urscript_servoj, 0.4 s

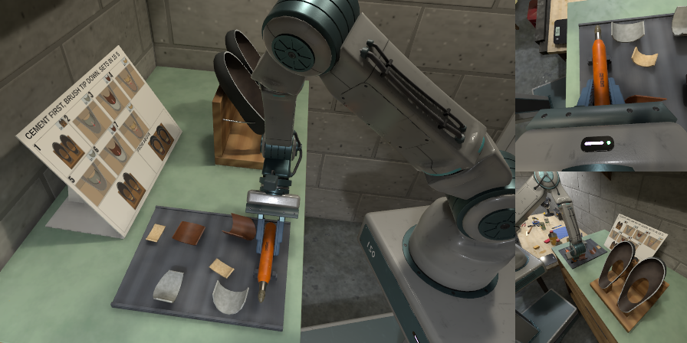R joints 18 49 -33 128 69 67 -2, 365 -137 30, 20 63 -75, 95 -31 0, 26. Torso joints 555. Camera 501 311 665, -17 -73 -66, -98 19 4
servoj([0.3196, 0.8599, -0.5695, 2.2263, 1.2127, 1.1698, -0.0296])
rq_move(194)
set_torso([0.555])

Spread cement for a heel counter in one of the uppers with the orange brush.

servoj([0.3134, 0.8282, -0.5847, 2.2347, 1.1878, 1.1777, -0.0095])
rq_move(255)
